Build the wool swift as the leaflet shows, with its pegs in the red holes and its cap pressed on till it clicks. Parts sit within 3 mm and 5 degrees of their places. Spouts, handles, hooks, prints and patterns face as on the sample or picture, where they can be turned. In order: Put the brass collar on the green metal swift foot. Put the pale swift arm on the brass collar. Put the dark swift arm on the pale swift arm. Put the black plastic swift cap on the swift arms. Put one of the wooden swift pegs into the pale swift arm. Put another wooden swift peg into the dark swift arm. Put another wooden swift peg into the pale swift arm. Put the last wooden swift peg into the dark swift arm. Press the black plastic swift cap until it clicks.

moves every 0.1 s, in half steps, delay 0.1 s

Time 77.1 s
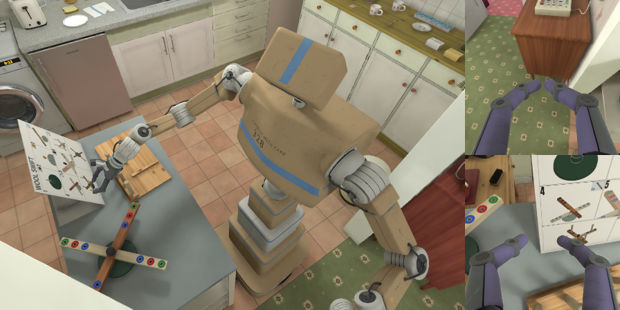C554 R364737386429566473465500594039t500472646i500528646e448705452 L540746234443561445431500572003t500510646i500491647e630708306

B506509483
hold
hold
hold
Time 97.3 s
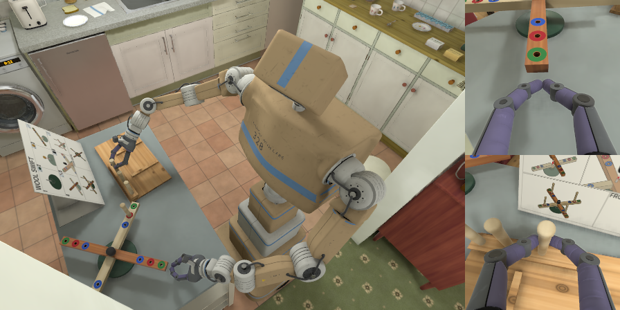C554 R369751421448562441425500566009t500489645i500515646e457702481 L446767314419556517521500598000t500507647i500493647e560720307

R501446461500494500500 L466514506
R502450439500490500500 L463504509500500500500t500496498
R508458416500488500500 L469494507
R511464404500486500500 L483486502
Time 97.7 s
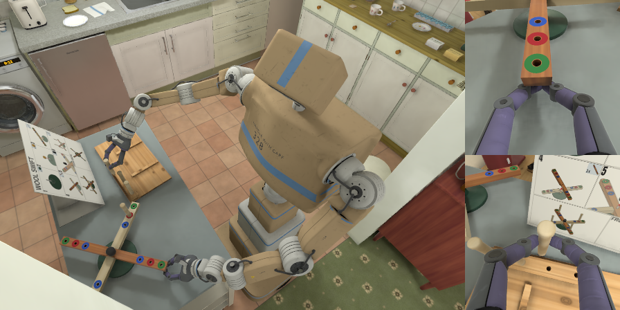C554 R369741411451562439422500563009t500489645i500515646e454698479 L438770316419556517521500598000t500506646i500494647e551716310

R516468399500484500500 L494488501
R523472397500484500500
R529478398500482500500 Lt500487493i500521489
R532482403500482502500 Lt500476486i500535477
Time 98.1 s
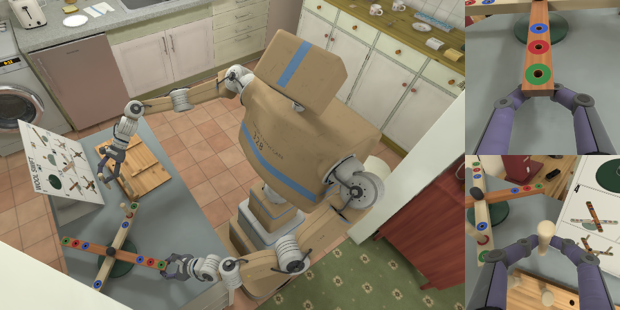C554 R372735389458562434415500553009t500489645i500515646e448697466 L436769316419556517521500598000t500506646i500494647e548714311

R538484402500482502500 Lt500477487i500533478
R544486402500482500500 Lt500484492i500525486
R548488403500482500500 Lt500487494i500521489
R551490409500484500500
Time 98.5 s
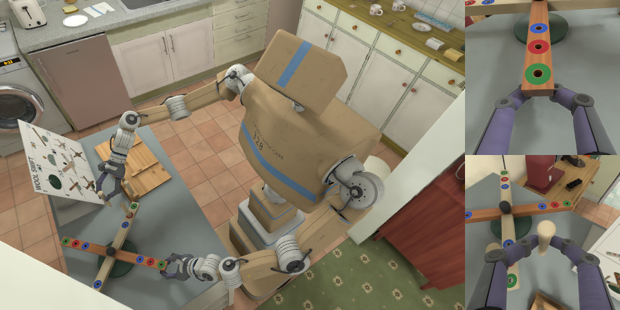C554 R380733368467562428409500542009t500489645i500515646e446696453 L436769316419556517521500598000t500505646i500495647e548714311

R557492409500482500500
R563494410500482500500 Li500521489
R566496413500484500500 Li500520489
R569498418500484500500e508494449
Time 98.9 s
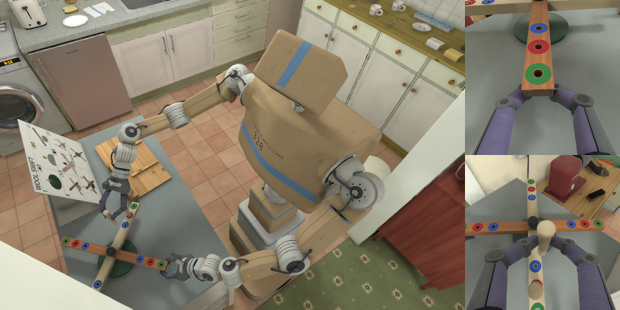C554 R392733348477562425404500530009t500489645i500515646e446695441 L436769316419556517521500598000t500506646i500495647e548714311

R574498423498484500500e509496453
R578502426498486500500
R581504429500488500500
R586510432500488500500
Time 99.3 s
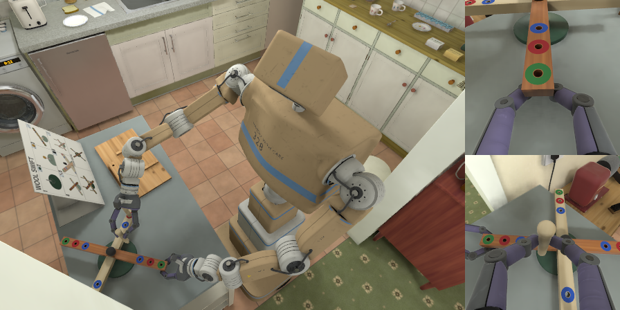C554 R407733331485562423402500519009t500489645i500515646e449695431 L437769316419556517521500598000t500506646i500495647e548715311

R582514444500490500500
R575518454500492500500
R555520470
R535520484
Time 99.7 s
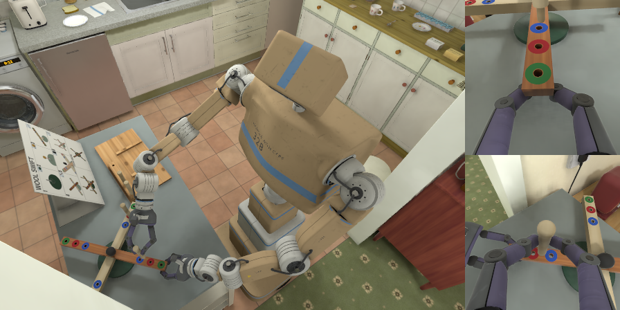C554 R423737319490562422401500513009t500489645i500515646e455699424 L437769316419556517521500598000t500506646i500495647e548715311

R518512494500498502500
hold
hold
hold
hold
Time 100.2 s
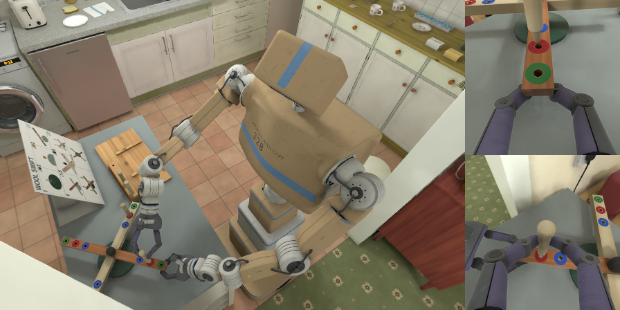C554 R426740318490562422401499512009t500489645i500515646e457701423 L437769316419556517521500598000t500506646i500495647e548715311

hold
R501496504
hold
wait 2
R505504503500500502500
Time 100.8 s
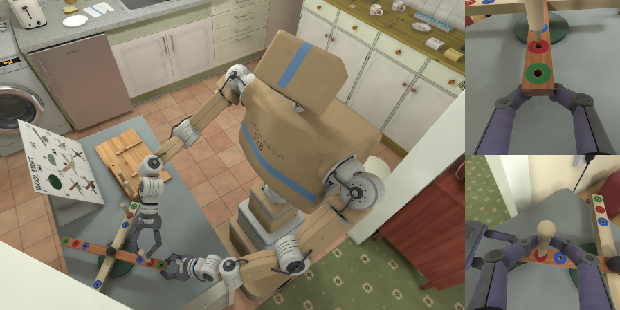C554 R426740318491562422401499512009t500489645i500515646e457701423 L437769316419556517521500598000t500506646i500495647e548715311

R510510502
R508514502500500502500
R503512503
hold
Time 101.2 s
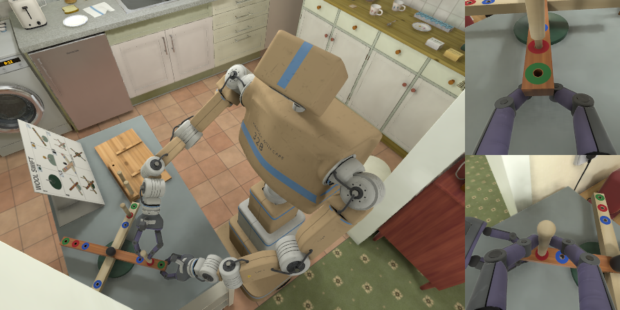C554 R426743318490561422401498512009t500489645i500515646e458703424 L437769316419556517521500598000t500506646i500495647e548715311

R503500503 Lt500486493i500521489
hold
hold
R504506501 L504492501
R504514501
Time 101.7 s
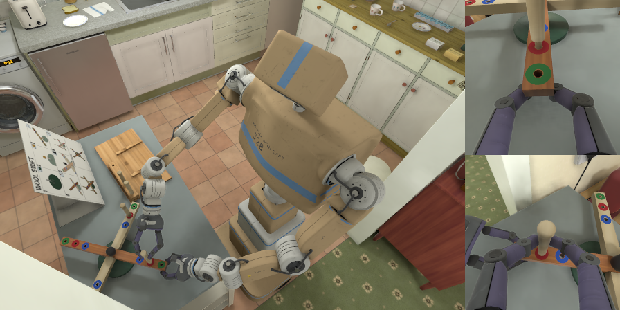C554 R426743318490561422401498512009t500489645i500515646e458703424 L437769316419556517521500598000t500506646i500495647e548715311

R503516503 L502492500
R503518503 Lt500485492i500523487
R503520503 L502490500t500482490i500527484
R503518503 Lt500479488i500531480
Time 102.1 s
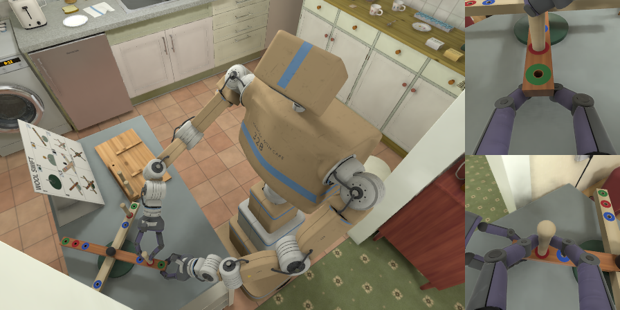C554 R426746318490561422401498512009t500489645i500515646e459704424 L437769316419556517521500598000t500506646i500495647e548715311

R503516503 Lt500477486i500534477
R503514505502502500500 Lt500474483i500537473
Lt500472481i500540469
hold
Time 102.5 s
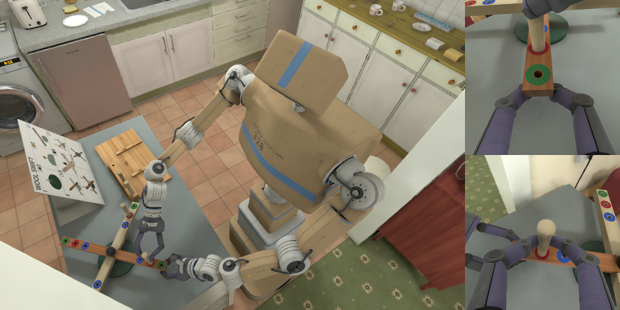C554 R426747318489560421401498512009t500489645i500515645e459705424 L437769316419556517521500598000t500505646i500495647e548715311

R503512505 Lt500473482
R503504505t500525486 L504494501
R503498505t500519490i500468483 L504498501
R503498505t500507497i500488496 L504500501
R503498503t500499500i500501500
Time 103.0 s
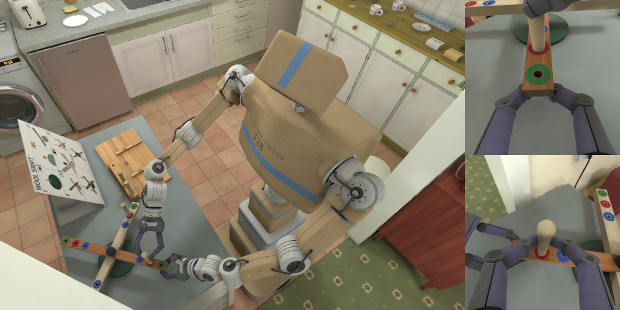C554 R426747318489561421401498512009t500489645i500515646e459704424 L436769316418555517521500598000t500505645i500495647e548715311

Rt500497500i500503500
Rt500496500i500504500
hold
hold
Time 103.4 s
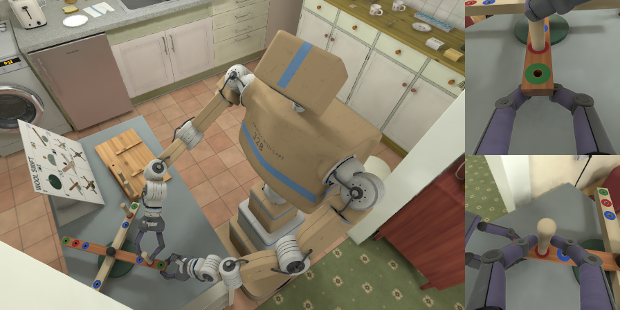C554 R426747318489561422401498512018t500484645i500519646e459705424 L436769316419555517521500598000t500505645i500495647e548715311

Rt500497500 Lt500475484i500537473
R502496500t500497500 L506498501t500478487i500533477
R502500492500500498500t500497500 L515500499t500484491i500526484
R500504484499500496500t500503501i500496501 L525504498t500496497i500509494
R501516480t500503501 L539500493t500504500i500497499
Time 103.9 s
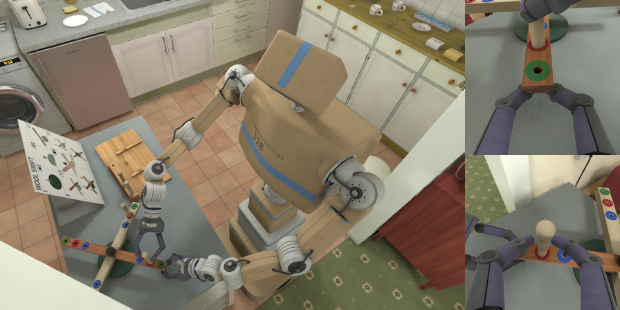C554 R426747317490561422401499512022t500480645i500520646e459704423 L438769316419556517521500598000t500505645i500495647e549715311

R502528484t500504500i500496500 L545494492t500504501i500496500
R502534492500500500500t500505500i500494500 L541482491t500503501
R503532505t500504499i500493498 L530472495
R502520517t500513495i500481492 L519470498
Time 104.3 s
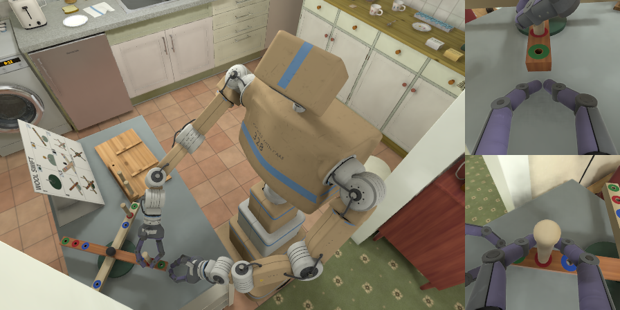C554 R426754314491561421401500512011t500486646i500514647e461701417 L446768314419556517521500598001t500509646i500491646e558720308

R504506528502502500500t500504498i500493497 L512470501
R504496542502504500500t500510496i500485493e492522543 L508480502
R505496557502506499500t500496502i500506503 L504490501
R498496578502510499500t500496502i500505503
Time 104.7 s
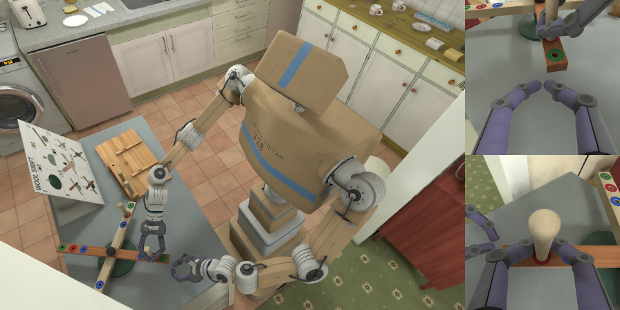C554 R426756320489562422401500514000t500492644i500505643e461705423 L448763313419556517521500598002t500510646i500491646e562720307

R490496594502512499500t500498501i500503502
R476498601504512499500t500497501i500504501
R459498599504512499500t500492501i500509501
R445496592504512499500t500488501i500513501
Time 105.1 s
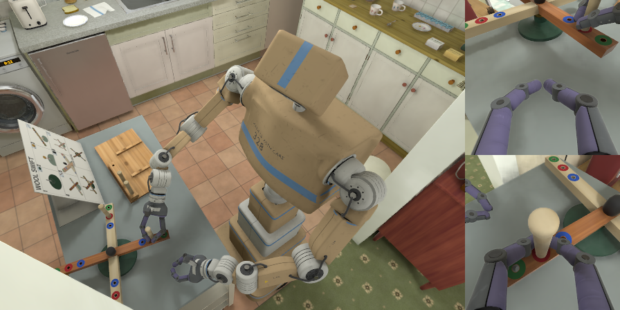C554 R424756338484564425402500522004t500488645i500509646e460712441 L448763313419556517521500598002t500510646i500491646e562720306

R437496583504512499500i500511500e480484549
R433498572504512499500i500507500e475478535
R435498556504510499500
R442496544502510499500
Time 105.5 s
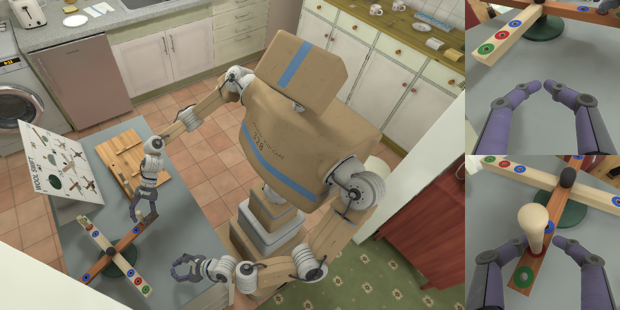C554 R408756357477567429405500531029t500477646i500522646e457710452 L448763314419556517521500598002t500510646i500491646e562720306

R449494531502508500500
R460496521502506500500
R468496515502504500500
R481494512
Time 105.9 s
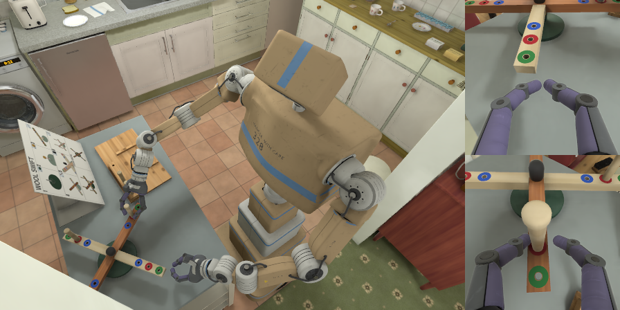C554 R398756363474568431407500536029t500476646i500523646e453707453 L448763314419556517521500598002t500510646i500491646e562720306

R493488513502502500500
R511476523
R526462535500504500500
R536452556496508501500
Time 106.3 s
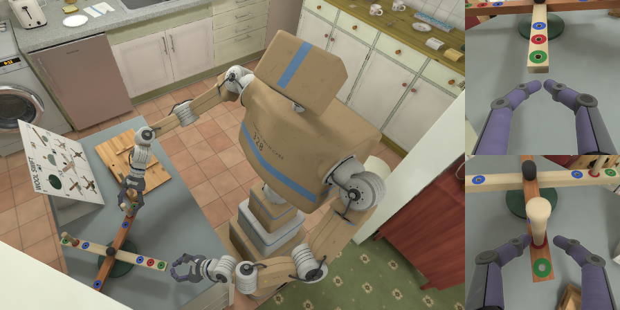C554 R397753368473568432407500538029t500476646i500523646e453705455 L448763313419556517521500598002t500510646i500491646e562720306

R537450575495512503500
R533454592495514503500
R523464600496514501500
R504478602496514501500e527476591
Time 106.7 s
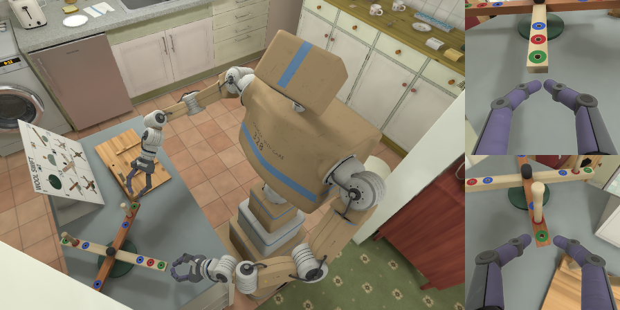C554 R403743385465566433411500546029t500476646i500523646e458707473 L448763314419556517521500598002t500510646i500491646e562720306

R488490602498516501500
R469506602498514500500
R453520592498512500500
R441532572500510500500
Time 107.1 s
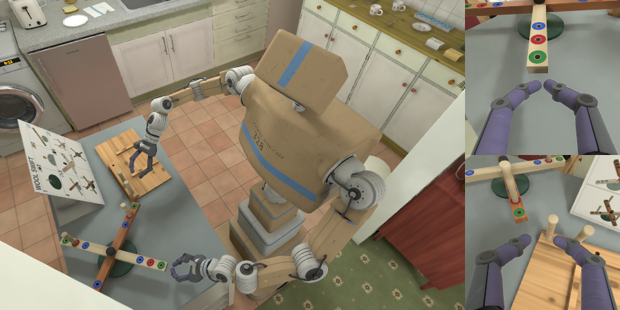C554 R399743406458564436417501555029t500476646i500523646e464702491 L448763314419556517521500598002t500510646i500491646e562720306

R440536551502510500500
R450532527
R467524508
R483508502500502502500
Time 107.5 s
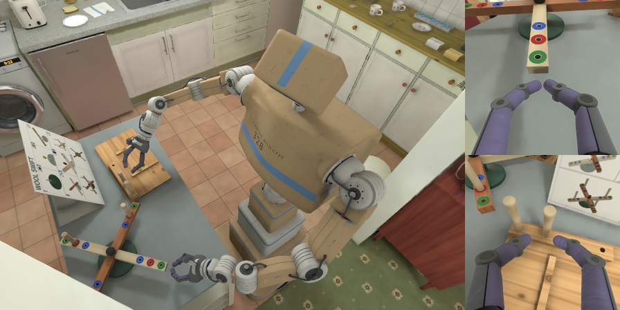C554 R386751416455565438419501559029t500476646i500523646e464701491 L448763314419556517521500598002t500510646i500491646e562720306

hold
hold
hold
hold
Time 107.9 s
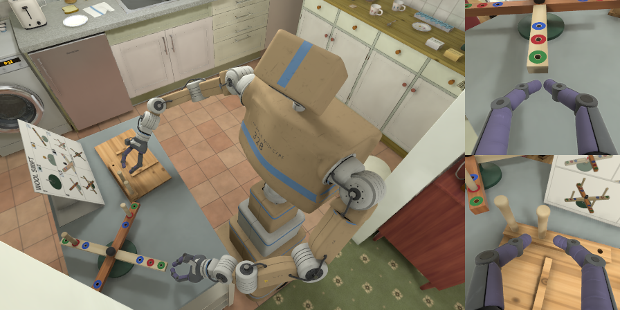C554 R385752416454564438420500560029t500476646i500523646e463702489 L448763314419556517521500598002t500510646i500491646e562720306

hold
R505498497
L502498499
hold
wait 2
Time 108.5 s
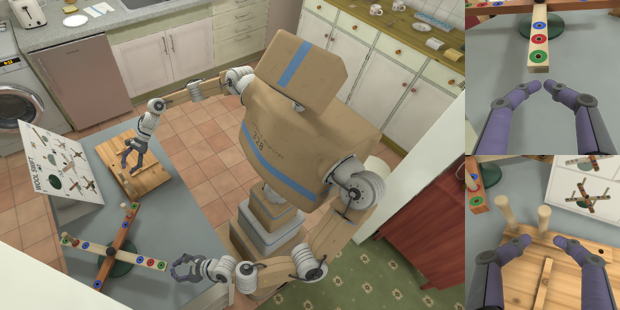C554 R385752416454564438420500560029t500476646i500523646e463702489 L448763313419556517521500598002t500510646i500491646e562720306

R495500488
R487506478
R481508475502500500500
R483510475
R487508478
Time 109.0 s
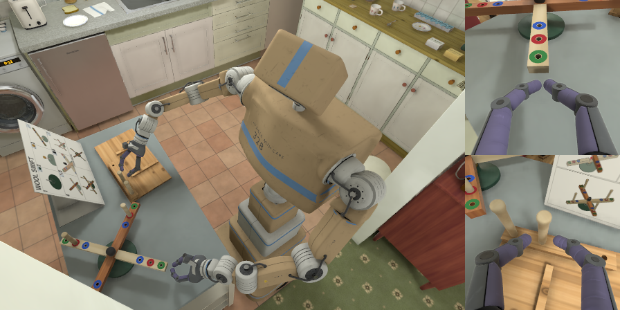C554 R382754412454564439420500560029t500476646i500523646e461703485 L448763313419556517521500598002t500510646i500491646e561720306

R490506481
R495502488
hold
hold
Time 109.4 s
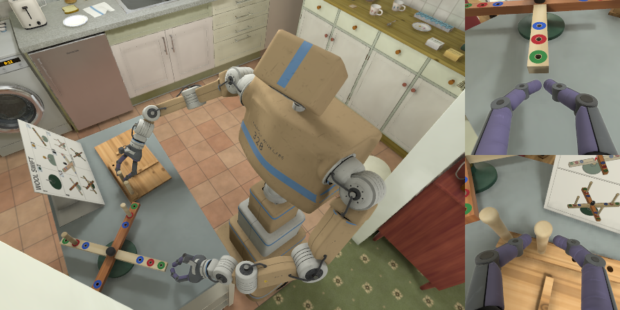C554 R379756408454565439420500560029t500476646i500523646e459704480 L448763313419556517521500598002t500510646i500491646e562720306

Rt500506500i500495500
hold
Rt500506500
Rt500506500i500495500
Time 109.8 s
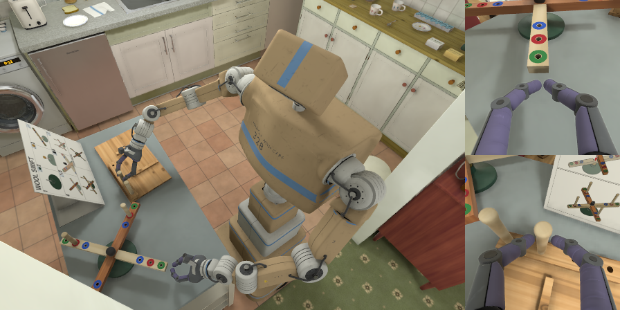C554 R379756408454565439420500560021t500482646i500519646e459704480 L448763313419556517521500598002t500510646i500491646e562720306

Rt500506500i500495500
Rt500506500i500495500
Rt500506497i500493497
Rt500516492i500476489
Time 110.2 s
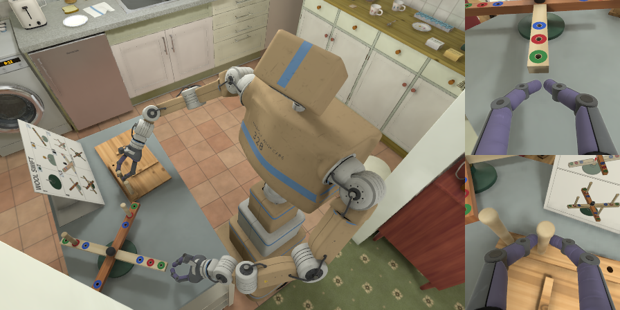C554 R379756408454565439420500560013t500486647i500516647e459704480 L448763313419556517521500598002t500510646i500491646e562720306

Rt500525485i500463477
Rt500527483i500460474
R504494499t500527484i500460474 L502500500t500495500i500505500
R504478501 L498512501
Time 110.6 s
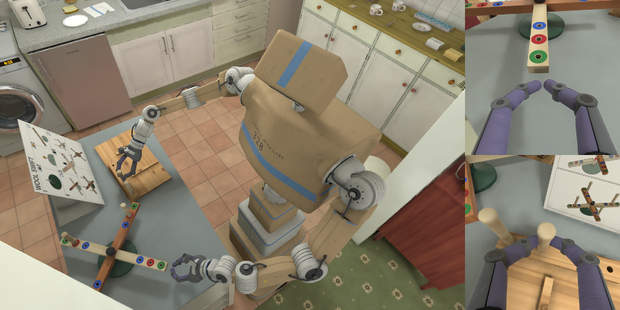C554 R379756408454565439420500560009t500489645i500515646e459704480 L448763313419556517521500598002t500510646i500491646e562720306

R502462500t500526485 L492524500t500497499i500504499
R501444494t500524487i500462477 L481526502t500494497i500508496
R501436486500498500500t500518491i500470484 L472520506500500500500t500495498i500507497
R499436471500494500500t500512495i500478491 L465512508
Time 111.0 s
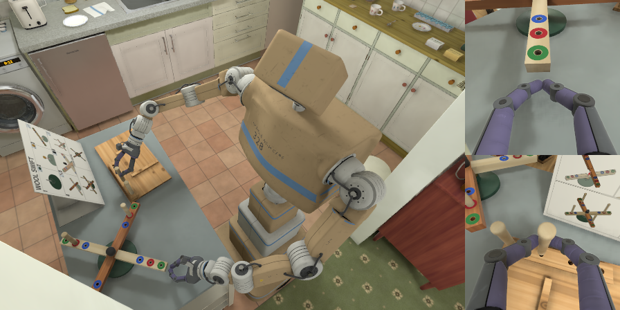C554 R379749408454564439420500560009t500489645i500515646e458702481 L445768314419556517521500598000t500507646i500494647e558719308

R499438452500492500500t500511495i500480491 L463504508
R500448430500492500500t500512495 L472494506
R503456410500490500500 L483486504t500496498i500506498
R509466401500488500500 L494488501
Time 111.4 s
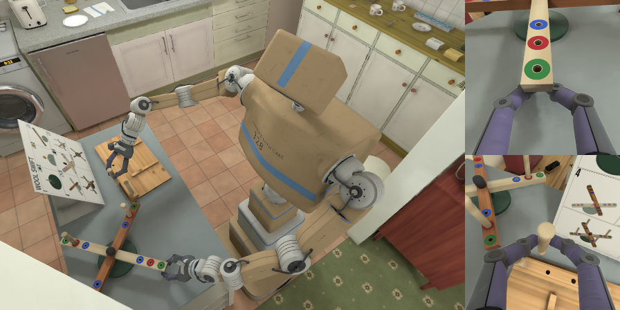C554 R378736396458565437417500555011t500488646i500515646e452699475 L437770315419556518521500598000t500506646i500493647e549715311

R517474397500488500500 Lt500497498i500505498
R523484398500488500500 Lt500487493i500520489
R528488400500486500500 L504496501t500477486i500534477
R534492403500486500500e490486432 Lt500471482i500540470
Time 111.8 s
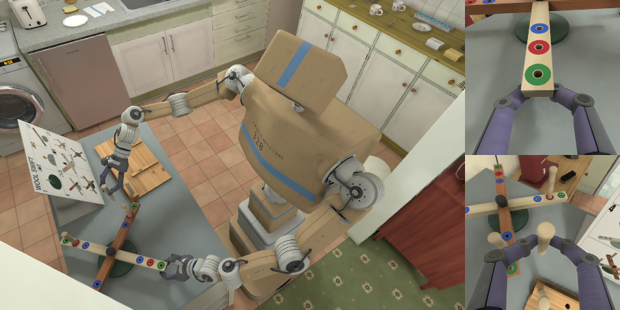C554 R381732376463565433413500549011t500488646i500515646e447697459 L436769315419556517521500598000t500506646i500494647e547714311

R540496403500486500500e496488433 Lt500477486i500533478
R547498407500486500500t500514494i500478490e501492435 Lt500483491i500525485
R553500410500486500500e505494435 Lt500487494i500520490
R558502413500484500500e509494436
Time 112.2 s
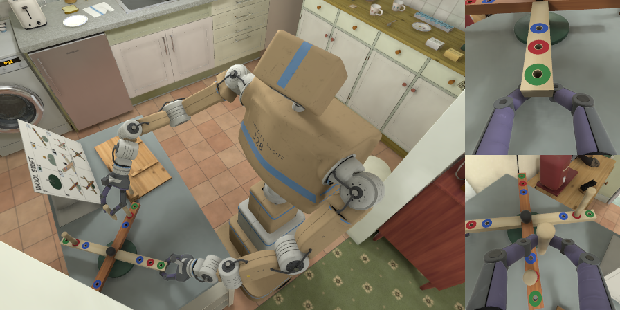C554 R390732353472565430407500538011t500488646i500515646e446695445 L436769316419556517521500598000t500505645i500494646e547714311

R561502418500484502500e512496441
R568504422498484501500e513498448
R571506427498484500500 Li500521489
R577508430500484500500
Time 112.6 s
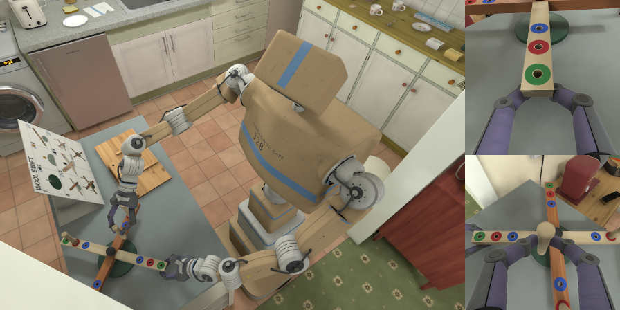C554 R403734335480564426404500526011t500488646i500515646e448695433 L436769315419556517521500598000t500505646i500494647e547714311

R582510435500486500500
R582514444500486500500
R575512452500488500500
R557514470500490500500
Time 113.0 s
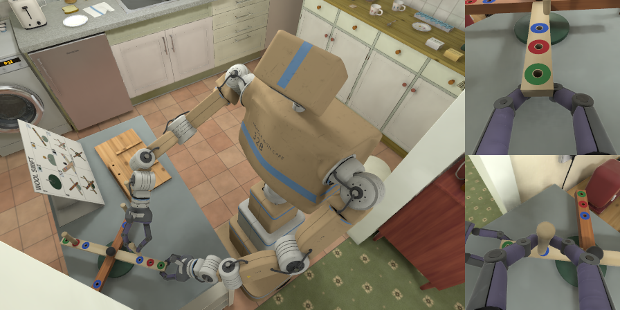C554 R419737321488565425401500516011t500488646i500515646e453696424 L436769315419556517521500598000t500505646i500494647e547714311

R539514483500492500500
R518508494
hold
hold
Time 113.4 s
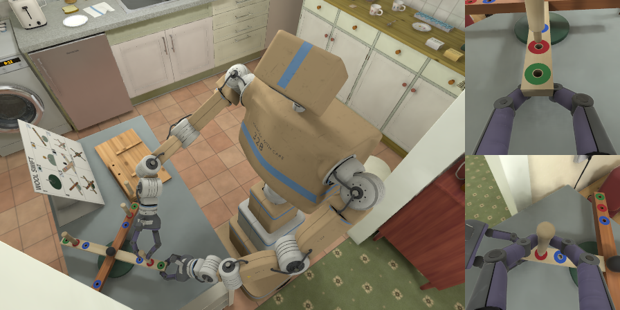C554 R426740318491565424401500512011t500488646i500515646e456698421 L436769315419556517521500598000t500505646i500494647e547714311

R503496503
hold
hold
L503496503
R501496504
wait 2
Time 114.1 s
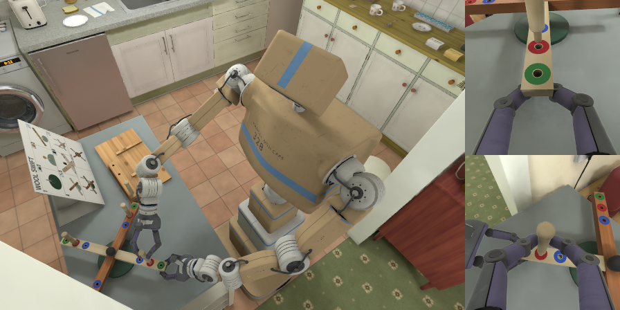C554 R426740318491565424401500512011t500488646i500515646e456698421 L436769316419556517521500598000t500505646i500494647e548714311

hold
R506500501500500502500
R508504502499500504500
R508506502499500504500
R506508501499500504500
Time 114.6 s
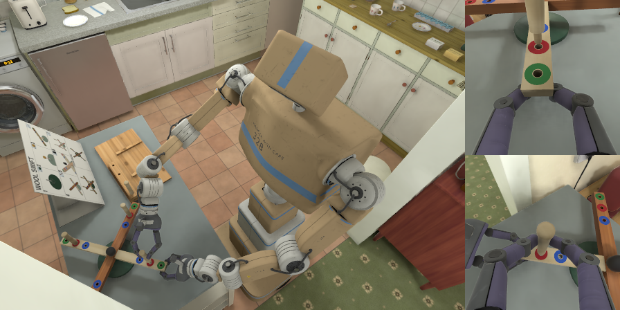C554 R426740318490564424401499512011t500488646i500515646e456699422 L436769316419556517521500598000t500505646i500494647e548714311

R504508501
R501506502
R501502502
hold
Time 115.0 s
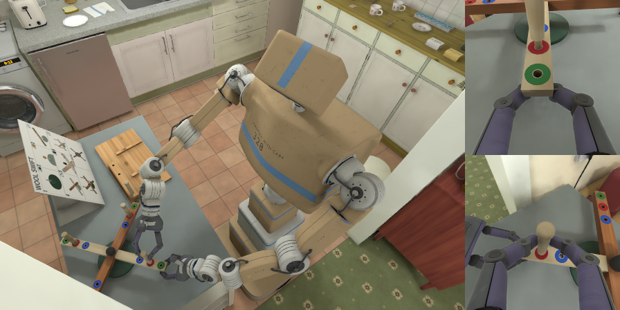C554 R426742318489564424401497512011t500488646i500515646e457701422 L436769316419556517521500598000t500505646i500494647e547714311

hold
hold
R504506501 L504492501
R504512501
R503516503t500515493i500475488 L502492500
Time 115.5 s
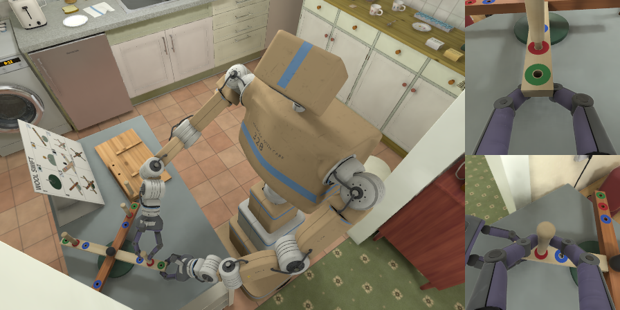C554 R426743318489564424401497512011t500488646i500515646e457701422 L436769316419556517521500598000t500505646i500494647e548714311

R503518503t500518492i500471485 Lt500485492i500523487
R503520503t500521490i500468482 L503490503t500482490i500527484
R503520503t500523488i500465479 Lt500480488i500530481
Rt500526486i500462476 L502492500t500477486i500534478
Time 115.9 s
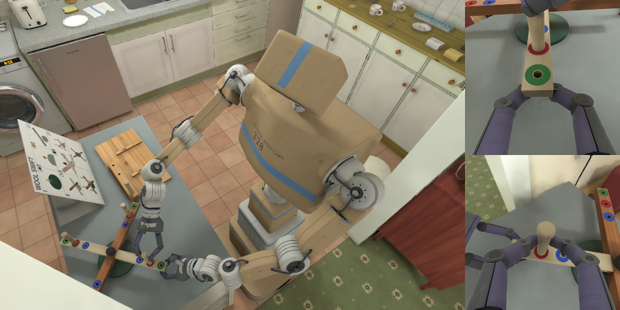C554 R426746318489564424401497512010t500488645i500515646e458702422 L437768316419556517521500598000t500505646i500494647e548714311

R503512505t500527485i500460475 Lt500475484i500537474
Lt500473482i500540470
Li500539470
R503510505
R503504505 L502494500
R503496505t500520490i500468483 L502498500
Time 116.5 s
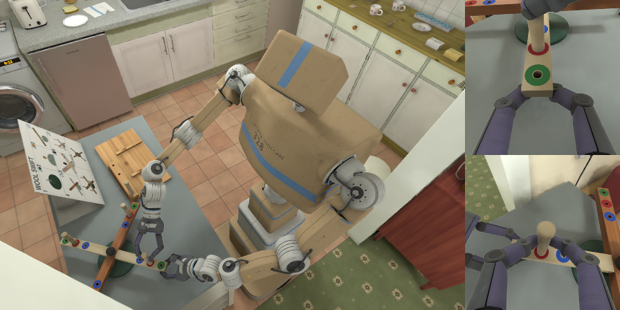C554 R426747317489563423401497512009t500488645i500514645e458702422 L436769316419556517521500598000t500504645i500495646e548714311

Rt500507497i500488496 L504500501
Rt500499500i500501500
Rt500497500i500503500
Rt500496500i500504500
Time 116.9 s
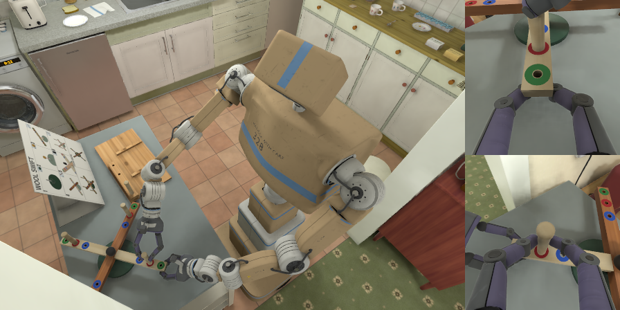C554 R426746318489564424401497512012t500487646i500515646e458702422 L436769316419555517521500598000t500504645i500495646e547714311

hold
R504496501i500502500
Rt500497500i500501500 Lt500475484i500537474
Rt500497500 L506498501t500478487i500533478
R502498492500500498500t500497500i500501500 L515500499t500484491i500525485
